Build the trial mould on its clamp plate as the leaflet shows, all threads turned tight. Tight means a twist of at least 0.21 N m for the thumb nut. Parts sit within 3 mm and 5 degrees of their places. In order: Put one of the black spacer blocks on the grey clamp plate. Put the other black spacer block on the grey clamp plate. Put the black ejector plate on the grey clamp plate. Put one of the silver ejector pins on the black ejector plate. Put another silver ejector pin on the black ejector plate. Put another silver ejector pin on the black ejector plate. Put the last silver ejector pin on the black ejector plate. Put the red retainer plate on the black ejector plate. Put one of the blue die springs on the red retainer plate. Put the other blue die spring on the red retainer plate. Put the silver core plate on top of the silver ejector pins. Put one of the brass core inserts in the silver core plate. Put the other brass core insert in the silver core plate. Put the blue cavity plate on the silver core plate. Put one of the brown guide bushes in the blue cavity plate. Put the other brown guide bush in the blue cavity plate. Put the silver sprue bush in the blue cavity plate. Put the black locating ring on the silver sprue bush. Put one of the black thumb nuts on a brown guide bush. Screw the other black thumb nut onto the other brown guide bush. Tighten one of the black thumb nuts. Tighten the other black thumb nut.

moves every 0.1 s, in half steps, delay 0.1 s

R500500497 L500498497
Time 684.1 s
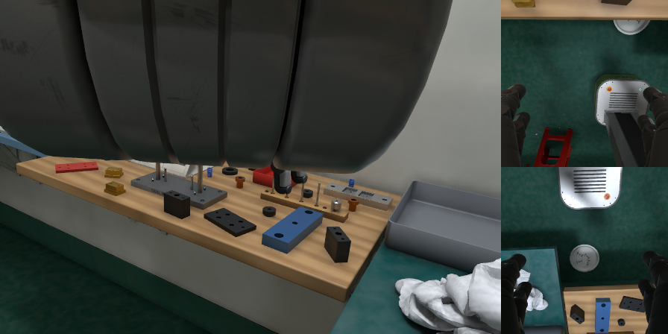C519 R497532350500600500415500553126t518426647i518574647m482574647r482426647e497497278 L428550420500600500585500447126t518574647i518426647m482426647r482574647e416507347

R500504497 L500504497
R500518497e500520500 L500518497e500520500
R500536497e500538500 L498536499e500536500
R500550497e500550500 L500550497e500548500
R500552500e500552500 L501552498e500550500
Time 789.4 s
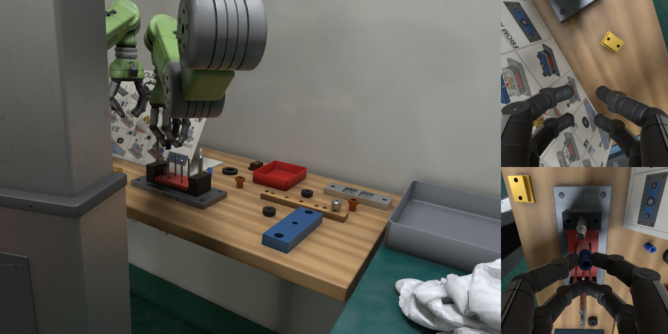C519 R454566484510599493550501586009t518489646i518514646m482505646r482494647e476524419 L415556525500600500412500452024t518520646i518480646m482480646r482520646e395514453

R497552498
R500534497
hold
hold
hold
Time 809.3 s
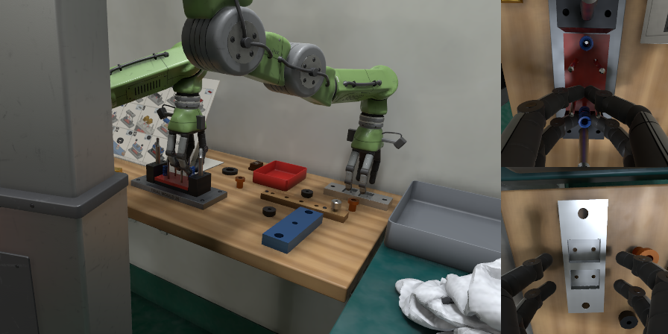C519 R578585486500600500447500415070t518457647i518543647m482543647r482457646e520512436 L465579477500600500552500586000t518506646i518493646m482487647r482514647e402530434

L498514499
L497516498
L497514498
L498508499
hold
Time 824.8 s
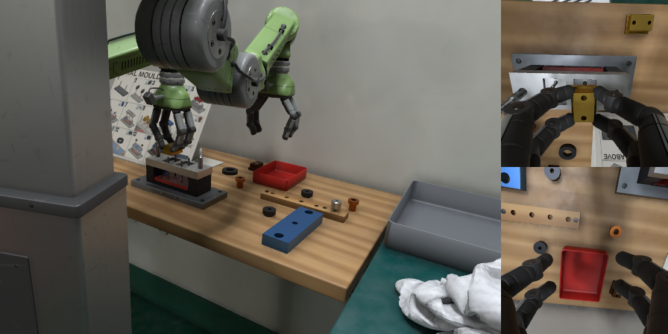C519 R517556493500600500408500539070t519457646i518543647m482543647r482457647e491518425 L455566483500600500414500552019t518516646i518482646m482482646r482517646e398518433

R497498498
hold
L497498498
R498498499
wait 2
R498498499 L498502499499500502500
L497506500
L497508500
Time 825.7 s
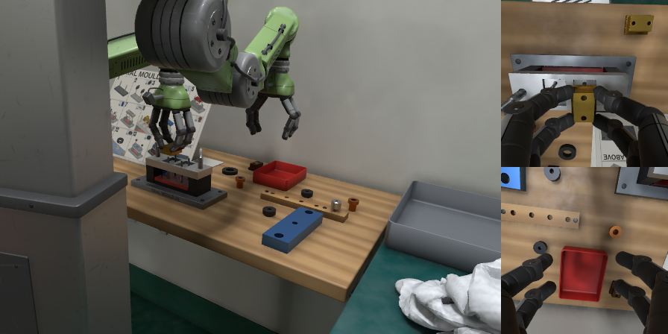C519 R517556493500600500408500539070t519457646i518543647m482543647r482457647e491518425 L454567483500600500414500552019t518516646i518482646m482482646r482517646e398518433

L498506499
L500506497502500501500
L500506497
L497508498501500496500
L497510498502500491500
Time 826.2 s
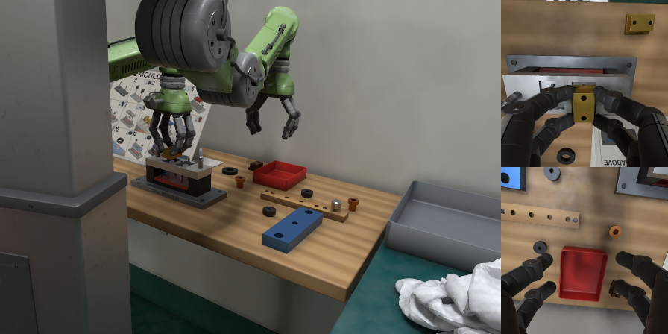C519 R517556494500600500408500539070t519457646i518543647m482543647r482457647e491518425 L454569483499600500414499552019t518516646i518482646m482482646r482517646e398519433

L497512498502500491500
L498508499
L496502499
L494500498
hold
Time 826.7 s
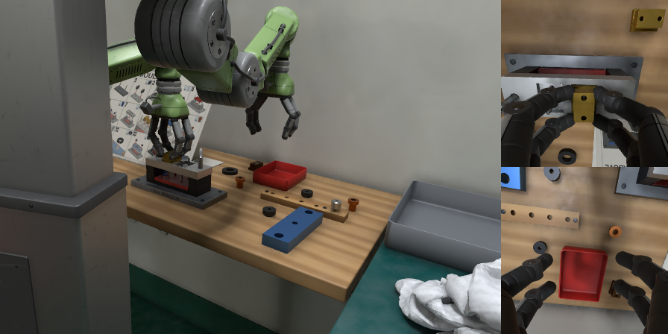C519 R517556493500600500408500539070t519457646i518543647m482543647r482457647e491518425 L454572483504600501415503552019t518516646i518482646m482482646r482517646e396521431

L494500498
L497502498499500504500
L500506497498500509500
L501508498
L501508498499500504500
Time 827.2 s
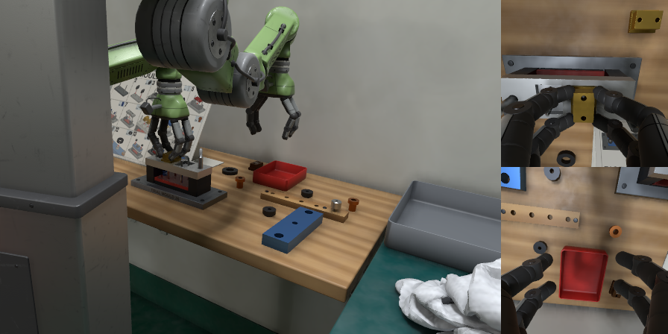C519 R517556493500600500408500539070t519457646i518543647m482543647r482457647e491518425 L454572483501600500415501552019t518516646i518482646m482482646r482517646e397521432

hold
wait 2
Lt500489496i500515495m500517494r500484494
Lt500495499i500507498m500507498r500493498
L498500499t500501500i500499500m500499500r500501500
Lt500501500m500499500
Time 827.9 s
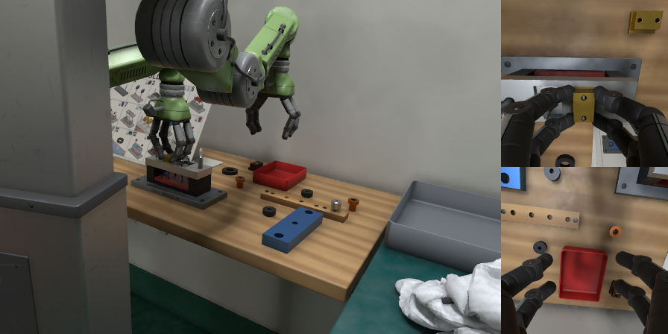C519 R517556493500600500408500539070t519457646i518543647m482543647r482457647e491518425 L454573483499600500415499552019t518517646i518481646m482482646r482517646e397521433

Lt500502500i500498500m500498500r500501500
L498498499t500502500i500498500m500498500r500502500
L498484499t500503500i500497500m500497500r500503500
L498466499i500498500
L500450497t500502500i500499500m500499500r500502500
L500442497t500502500
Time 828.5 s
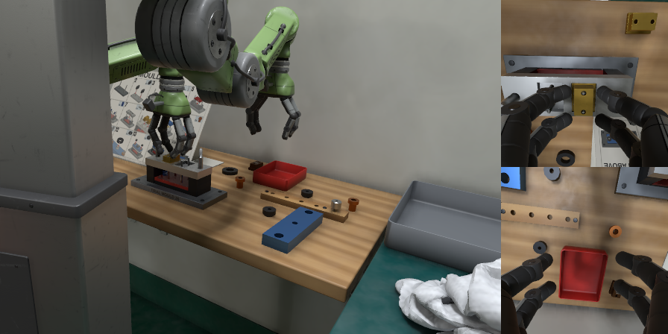C519 R517556494500600500408500539070t519457646i518543647m482543647r482457647e491518425 L454569484499600500415499552028t518521646i518477646m482478647r482521646e398519433

L500446497r500501500
L498456499r500501500
L498474499m500499500
hold
hold
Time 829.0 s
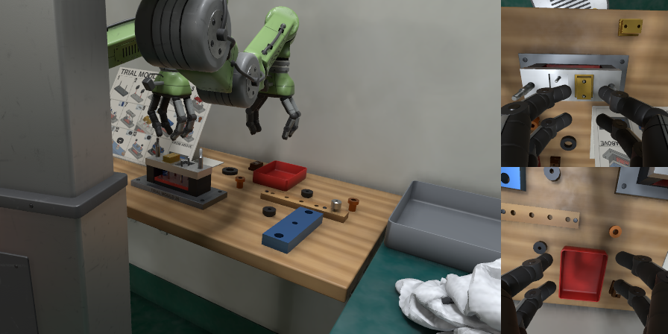C519 R517556493500600500408500539070t519457646i518543647m482543647r482457647e491518425 L454559483499600500415499552029t518523646i518477646m482477647r482522646e398513434

L498500499
B499500499
B491503491
B477507478
B462513463
B452516455
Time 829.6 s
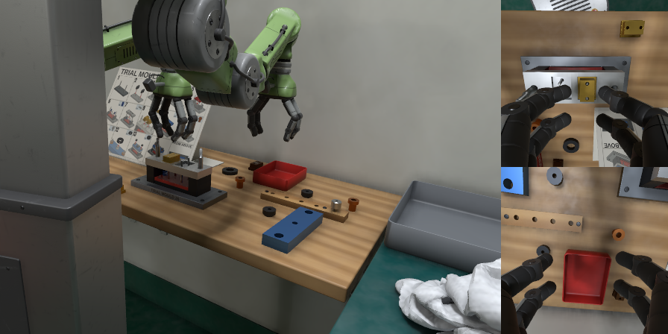C519 R519557489500600499409500541070t519457646i518543647m482543647r482457647e490518420 L455559481499600499416499554029t518523646i518477646m482477647r482522646e398513431

B451516454
B457513460
B471509472
hold
hold
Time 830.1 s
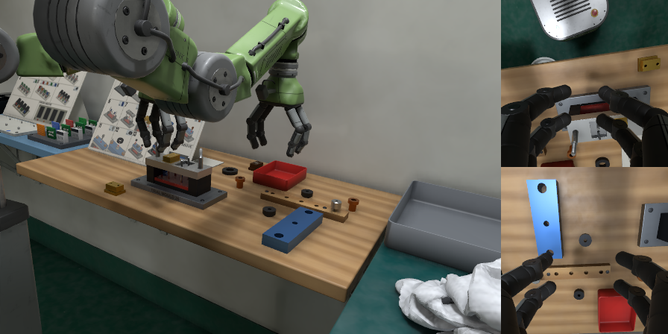C519 R518555452500600501416500554070t519457646i518543647m482543647r482457647e481518392 L454558453500600501425499566029t518523646i518477646m482477647r482522646e392513416

hold
hold
hold
hold
hold
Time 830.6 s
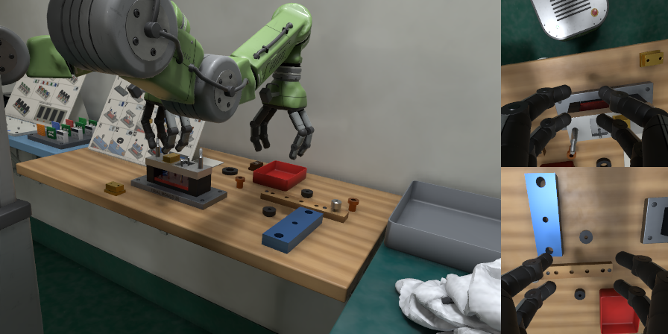C519 R520557456499600499416500554070t519457646i518543647m482543647r482457647e482518392 L456559457499600499425499566029t518523646i518477646m482477647r482522646e392513416

hold
hold
hold
R501502498 L499502502500502500500t500501500i500499500r500501500
R504510485 L485504503500516500500t500503500i500497500m500497500r500504500
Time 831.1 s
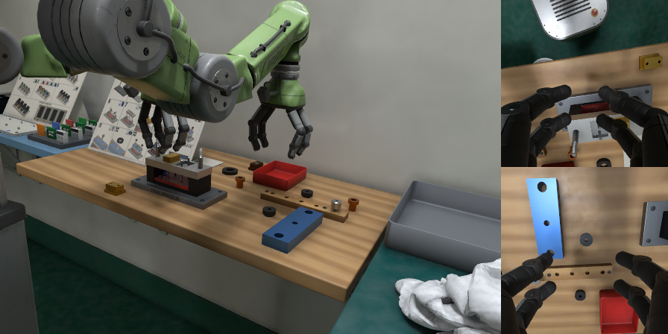C519 R519556454500600500416500554070t519457646i518543647m482543647r482457647e481518392 L455559455499600500425499566029t518523646i518477646m482477647r482522646e392513416

R508522471e493508479 L474510507500530500500
R516540457 L467514513500538500500
R522554449 L468516515501540498500t500501500r500501500
R527562443 L468516515500542500500
R528566441 L469516517500542500500
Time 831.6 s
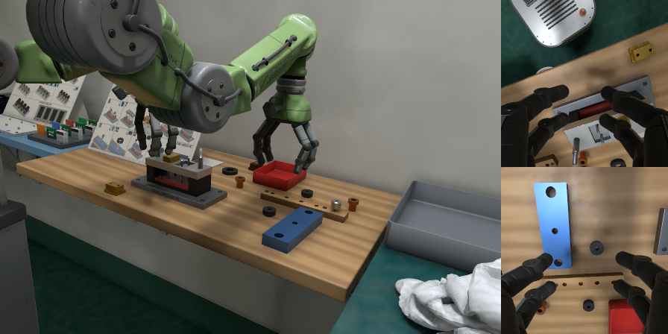C519 R522564447500600500416500554070t519457646i518543647m482543647r482457647e480522386 L450562458500600500443500582035t518526646i518475647m482474647r482526646e389517415

R527568443 L468516515500540500500
R522568449 L468516515500540500500
R513558464 L466516514502540501500
R506546479 L468514515502540501500
R502526491 L468516515500540500500
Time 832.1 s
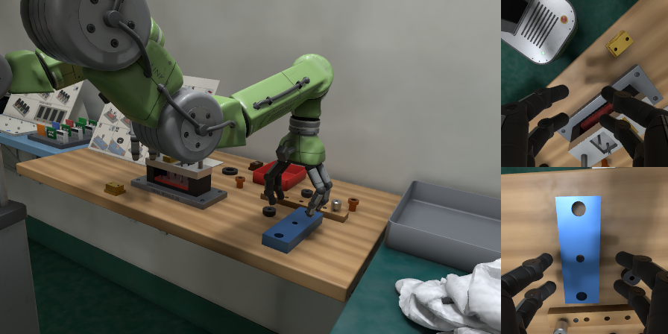C519 R529581434499600500416499554070t519457646i518543647m482543647r482457647e476530379 L442566462500600500477500597035t518526647i518474647m482474647r482526646e385521414

R500510497 L469516517500542500500
L468516515500542500500
L468514515500540500500
L469514514500540500500
L469516514500540500500
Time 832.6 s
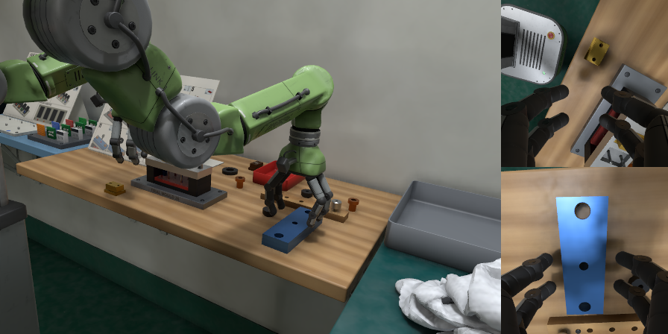C519 R529585433500600500416500554070t519457646i518543647m482543647r482457647e476531378 L434570467500600500513500599036t518526647i518474647m482474647r482526646e383526412

L469518514500540500500
L468520515500540500500
L468522515503532500500
L466528517503522500500
L469538514500512500500
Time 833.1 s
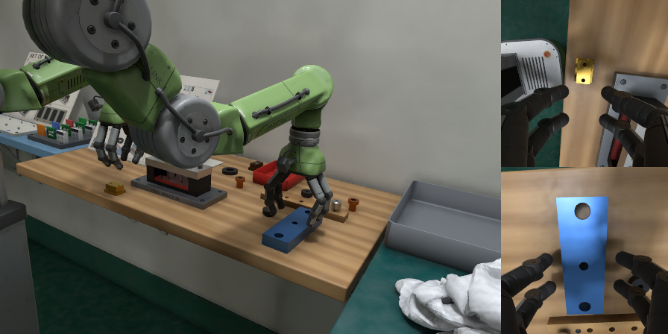C519 R529585433500600500416500554070t519457646i518543647m482543647r482457647e476531378 L426575471500600500545500589036t518526647i518474647m482474647r482526646e381530411

L474542510
L485528506
hold
L498500499
hold
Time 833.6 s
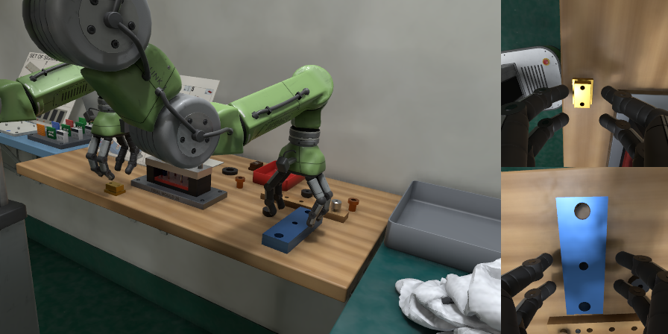C519 R529585433500600500416500554070t519457646i518543647m482543647r482457647e476531378 L421583474500600499550500587036t518526647i518474647m482474647r482526646e380533410

R500498497
hold
R498498499500502500500 L500508497
R498500499 L498526496
L499538494
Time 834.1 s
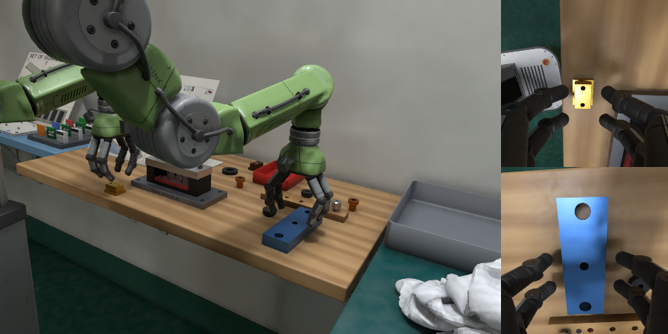C519 R529584433500600500416500555070t519457646i518543647m482543647r482457647e476531378 L421584473500600500550500587036t518526647i518474647m482474647r482526646e379533410

L498540496503500500500
L500530497
hold
L498502499500500500500
L498500499
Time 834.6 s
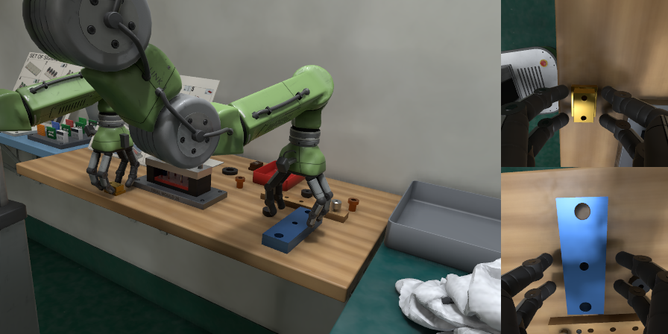C519 R529585433500600500416500555070t519457646i518543647m482543647r482457647e476531378 L421591473500600500550500587036t518526647i518474647m482474647r482526646e379536409

hold
Lt500495500i500505500m500506500r500495500
Lt500490500i500510500m500511500r500489500
Lt500497499i500505499m500505499r500495499
Lt500499500i500501500m500501500r500499500
Lt500499500i500501500m500501500r500499500
Lt500493499i500509498m500509498r500491498
